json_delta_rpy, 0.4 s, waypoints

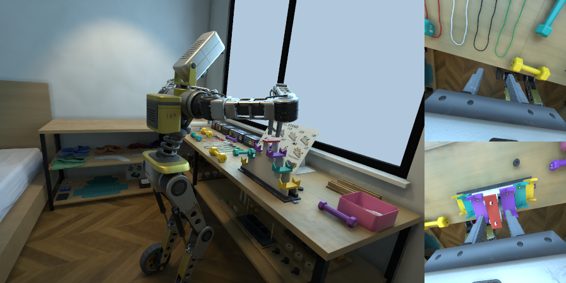R 380 -306 266, 0 -1 -100, -18 -98 0, 44. L 420 270 211, 0 0 -100, -14 -99 0, 52. Base. Camera -482 -937 471, 59 77 -25, 80 -59 8

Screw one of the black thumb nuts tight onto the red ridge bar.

{"right": {"position": {"x": 24.0, "y": -38.9, "z": 6.1}, "rotation": {"roll": 0.1, "pitch": 0.3, "yaw": 14.2}, "grip": 0.46}, "left": {"position": {"x": 0.1, "y": -0.1, "z": 0.0}}}
